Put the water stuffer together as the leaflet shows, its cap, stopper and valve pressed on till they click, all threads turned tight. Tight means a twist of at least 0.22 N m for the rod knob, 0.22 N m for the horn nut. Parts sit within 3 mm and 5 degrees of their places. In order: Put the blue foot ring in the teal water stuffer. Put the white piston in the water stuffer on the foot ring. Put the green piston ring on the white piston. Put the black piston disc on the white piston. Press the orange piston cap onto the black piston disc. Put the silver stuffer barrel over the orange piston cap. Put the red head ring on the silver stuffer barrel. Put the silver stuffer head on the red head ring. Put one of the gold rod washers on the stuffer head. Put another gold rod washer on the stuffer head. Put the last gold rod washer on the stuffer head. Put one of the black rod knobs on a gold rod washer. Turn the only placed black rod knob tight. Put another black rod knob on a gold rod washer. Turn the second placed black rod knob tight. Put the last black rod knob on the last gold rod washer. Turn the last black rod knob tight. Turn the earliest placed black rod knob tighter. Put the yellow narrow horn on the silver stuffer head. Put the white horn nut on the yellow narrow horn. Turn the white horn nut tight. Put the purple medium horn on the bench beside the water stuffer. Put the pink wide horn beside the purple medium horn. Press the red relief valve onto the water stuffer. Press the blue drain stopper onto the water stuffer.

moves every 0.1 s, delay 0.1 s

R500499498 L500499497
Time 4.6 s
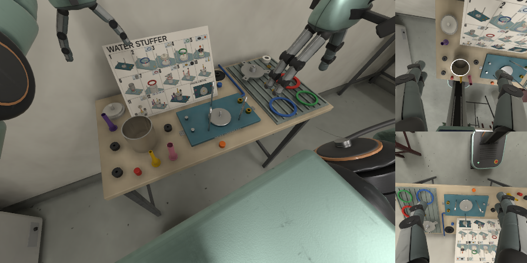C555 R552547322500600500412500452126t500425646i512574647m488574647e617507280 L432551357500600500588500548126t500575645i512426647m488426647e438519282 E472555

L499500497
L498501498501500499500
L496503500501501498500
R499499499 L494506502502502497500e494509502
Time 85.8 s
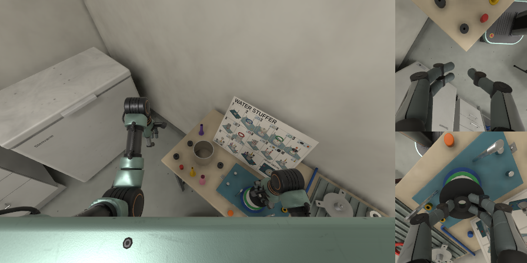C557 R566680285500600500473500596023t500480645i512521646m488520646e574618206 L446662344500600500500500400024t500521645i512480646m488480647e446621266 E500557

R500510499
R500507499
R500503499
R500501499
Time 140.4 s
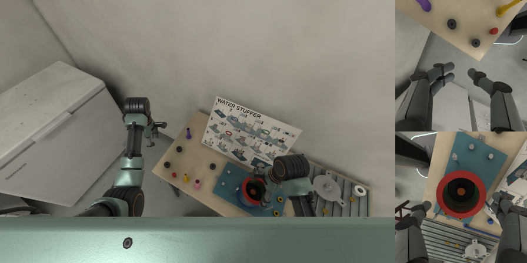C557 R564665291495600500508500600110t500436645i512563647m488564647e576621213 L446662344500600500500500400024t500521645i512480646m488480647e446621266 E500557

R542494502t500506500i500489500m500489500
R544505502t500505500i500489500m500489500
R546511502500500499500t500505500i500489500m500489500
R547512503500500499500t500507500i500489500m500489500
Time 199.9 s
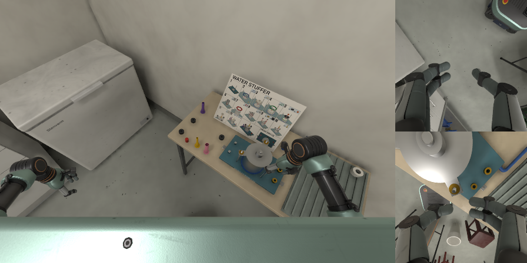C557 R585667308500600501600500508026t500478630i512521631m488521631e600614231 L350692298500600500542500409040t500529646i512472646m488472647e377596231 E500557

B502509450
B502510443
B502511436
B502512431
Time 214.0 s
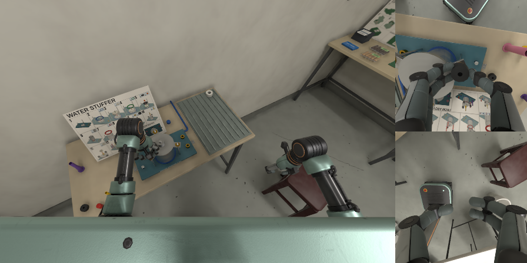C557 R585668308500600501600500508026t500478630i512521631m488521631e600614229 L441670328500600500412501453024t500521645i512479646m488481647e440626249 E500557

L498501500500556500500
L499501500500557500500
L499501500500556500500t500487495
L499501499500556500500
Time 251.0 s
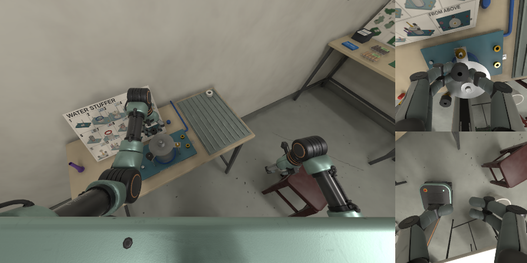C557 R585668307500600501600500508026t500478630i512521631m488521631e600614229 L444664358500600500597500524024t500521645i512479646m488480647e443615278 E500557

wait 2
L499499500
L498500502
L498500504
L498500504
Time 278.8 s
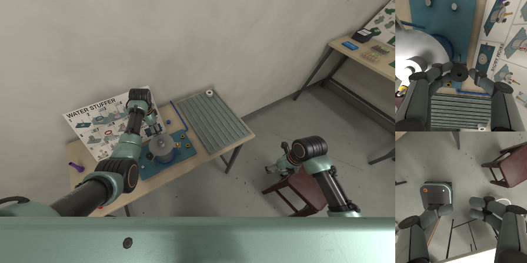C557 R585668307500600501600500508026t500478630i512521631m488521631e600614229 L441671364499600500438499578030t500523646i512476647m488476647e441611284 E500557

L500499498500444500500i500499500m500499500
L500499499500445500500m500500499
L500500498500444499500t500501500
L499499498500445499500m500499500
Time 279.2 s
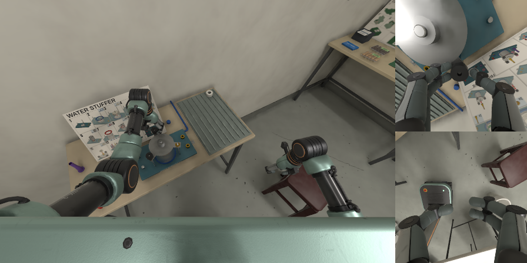C557 R585668307500600501600500508026t500478630i512521631m488521631e600614229 L441671364499600500400499507034t500525646i512474647m488475646e441611284 E500557

L499499498500445500500t500501500m500499501
L499499498500444500500t500501500
L500499498501444500500
L500500498500444500500
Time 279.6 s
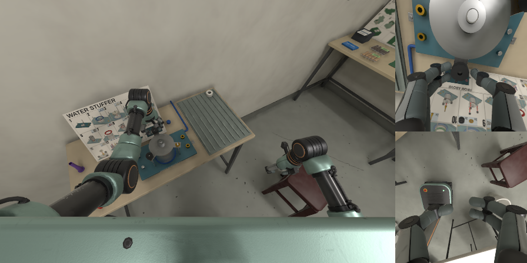C557 R585667307500600501600500508026t500478630i512521631m488521631e600614229 L441671364500600500435500424035t500527646i512474647m488474647e441611284 E500557

L500499499500444500500
L500499499500445500500
L500499499501445500500
L500499499501444500500
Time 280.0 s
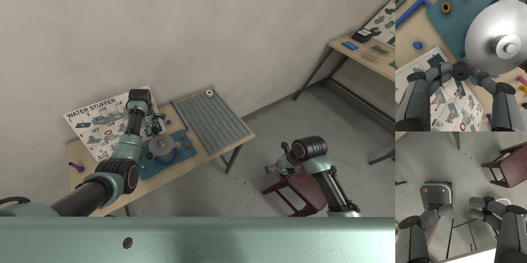C557 R585668307500600501600500508026t500478630i512521631m488521631e600614229 L441671364500600500512500401035t500527646i512474647m488474647e441611284 E500557

L500499499500445500500
L501499499500444500500
L501499500500444500500
L500499499501444500500
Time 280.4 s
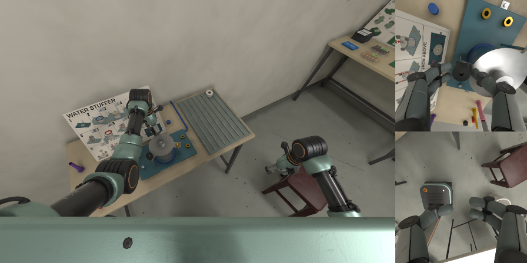C557 R585667307500600501600500508026t500478630i512521631m488521631e600614229 L442671364499600500575500434035t500527646i512474647m488474647e441611284 E500557

L499499499501445500500
L499499499500444500500
L499499500500445500500
L499499500501446500500
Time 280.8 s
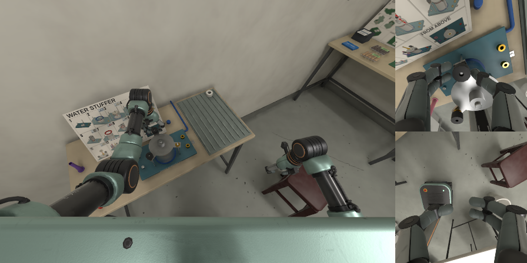C557 R585667307500600501600500508026t500478630i512521631m488521631e600614229 L442671364499600500599501511035t500527646i512474647m488474647e441611284 E500557

L499499499501444500500
L499499499500445500500
L499499499500445500500
L499499499501450500500
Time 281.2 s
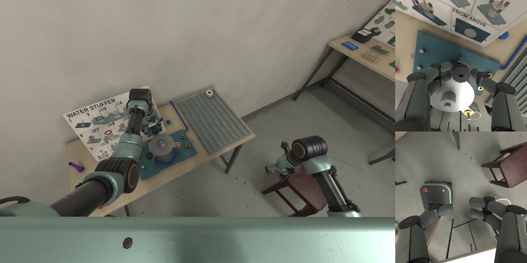C557 R585668307500600501600500508026t500478630i512521631m488521631e600614229 L441671364499600500551501586035t500527646i512474647m488474647e441611285 E500557

L499499499501469500500
L500499499500488500500
L500499499
hold
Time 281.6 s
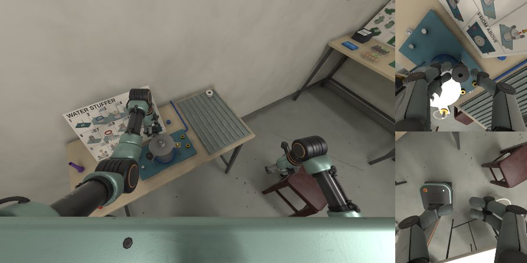C557 R585667307500600501600500508026t500478630i512521631m488521631e600614229 L441671364499600500525500597035t500527646i512474647m488474647e441611284 E500557

hold
hold
hold
L500500499
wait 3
L499499499500503499500t500494500i500505500m500506500
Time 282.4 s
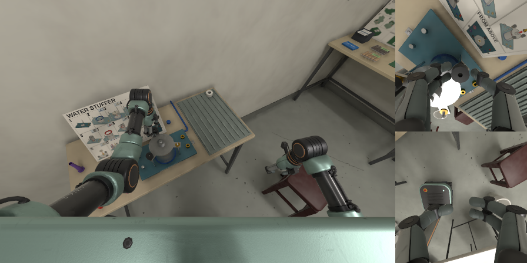C557 R585668307500600501600500508026t500478630i512521631m488521631e600614229 L442671364499600500526500597035t500527646i512474647m488474647e441611284 E500557

L499499499500506499500
L499499499500508500500t500494500i500505500m500506500
L500499498500513500500t500500499i500505500m500502500
L500499498500529500500t500496499i500502499m500503499
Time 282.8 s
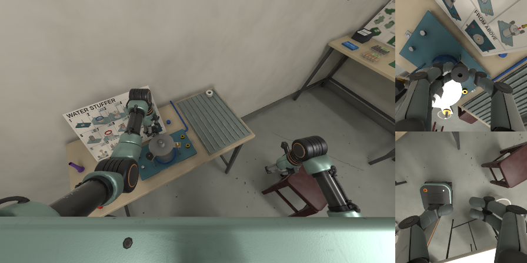C557 R585667307500600501600500508026t500478630i512521631m488521631e600614229 L442671364500600500533500594027t500523646i512478647m488478647e441611285 E500557

L500499498500546500500t500490497i500506498m500506498
L500499499500553500500t500485495i500510496m500510496
L499499499500556500500t500485494i500511496m500511496
L499499498500555500500
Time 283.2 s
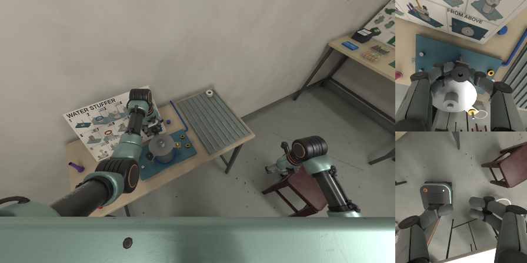C557 R585668307500600501600500508026t500478630i512521631m488521631e600614229 L442671364500600500581500559024t500521645i512480646m488480647e441611284 E500557

L499499498500555500500i500510497
L499499498500555500500t500486495
L498499498500555500500
L498499498500554500500
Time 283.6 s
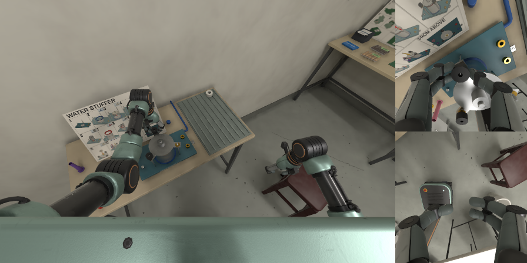C557 R585668307499600501600500508026t500478630i512521631m488521631e600614229 L442671364499600500596501471024t500521645i512480646m488480646e441611284 E500557

L498499498500555500500
L498499499500556500500
L498499499500556500500
L498499499500556500500
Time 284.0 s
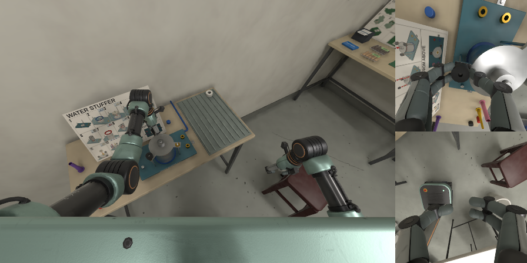C557 R585668307500600501600500508026t500478630i512521631m488521631e600614229 L442671364499600500544500410024t500521645i512480646m488480646e441611284 E500557

L497499499500556500500
L497499499500556500500
L498499500500556500500
L498499500500554500500
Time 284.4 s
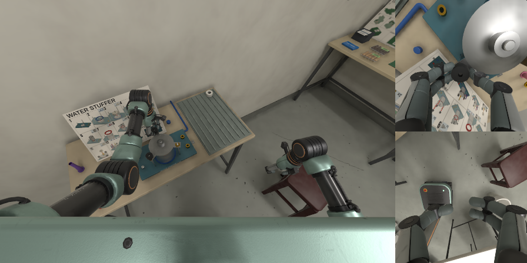C557 R585668307500600501600500508026t500478630i512521631m488521631e600614229 L442671363500600500472500404024t500521645i512480646m488480646e441611283 E500557

L498499500500555500500
L498499500500556500500
L498499500500555501500
L498499500500555501500
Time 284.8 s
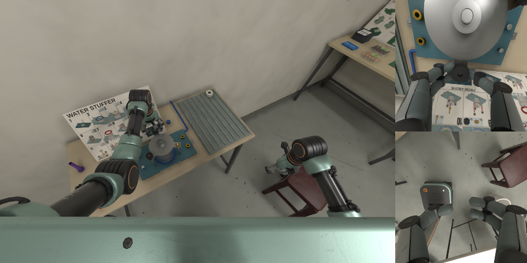C557 R585668307500600501600500508026t500478630i512521631m488521631e600614229 L441671364500600500406500465023t500521645i512480646m488480646e441611284 E500557

L499499500500556500500
L499499500500556500500
L499499500500554500500
L499499500500545500500
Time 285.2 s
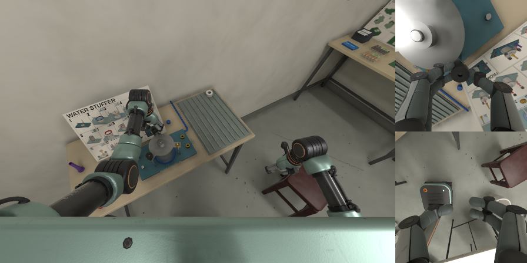C557 R585668307500600501600500508026t500478630i512521631m488521631e600614229 L441671364500600500407500536023t500520645i512480646m488480646e441611284 E500557

L499499500500535500500
L499499499500530500500
L499499499500530500500
L499499499500529501500
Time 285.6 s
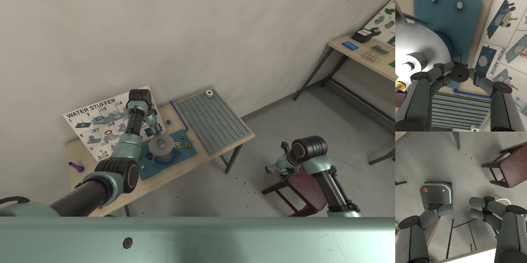C557 R585668307499600501600500508026t500478630i512521631m488521631e600614229 L441671364500600500441500581023t500520645i512480646m488480646e441611284 E500557

L499499499500528501500
L499499499500517500500
hold
hold
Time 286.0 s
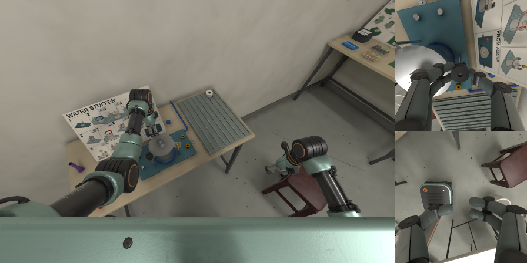C557 R585668307499600501600500508026t500478630i512521631m488521631e600614229 L441671364499600500474500597023t500520645i512480646m488480646e441611284 E500557

L499499499501504500500
L499499499500506500500
L499499499500505500500
hold
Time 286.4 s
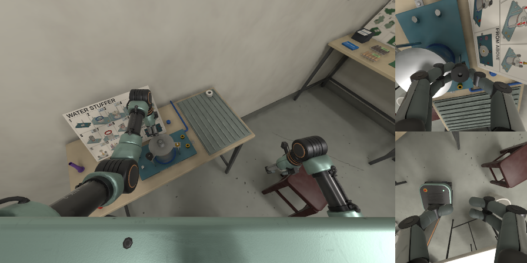C557 R585668307500600501600500508026t500478630i512521631m488521631e600614229 L441671364499600500478500598023t500520645i512480646m488480646e441611284 E500557

hold
L499499499500496500500t500490497i500508498m500509498
L499499499500489500500t500497499i500503499m500503499
L499499499501476500500t500501500i500499500m500499500
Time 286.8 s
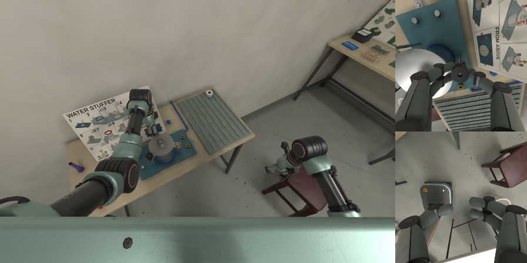C557 R585668307500600501600500508026t500478630i512521631m488521631e600614229 L441671364499600500475500597024t500521645i512480646m488479647e441611285 E500557

L499499499501464500500t500502500i500498500m500498500
L500499499500453499500t500503500i500496500m500498500
L500499499500447499500t500503500i500497500m500497500
L499499498500444500500
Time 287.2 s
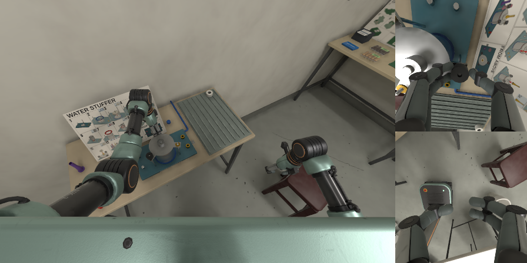C557 R585667307500600501600500508026t500478630i512521631m488521631e600614229 L441671364500600500434500575029t500523645i512477646m488477647e441611285 E500557

L499499498500444500500m500499500
L499499498500444500500
L499499498500444500500t500501500i500499500
L499499498500445500500
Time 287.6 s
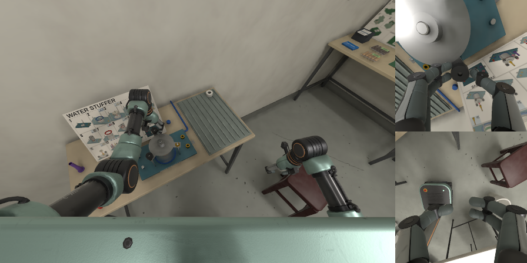C557 R585668307500600501600500508026t500478630i512521631m488521631e600614229 L441671364500600500400500501033t500525645i512475647m488474647e441611284 E500557

L500499498500445500500t500501500
L500499498501444500500
L500499499501445500500
L500499499500444500500
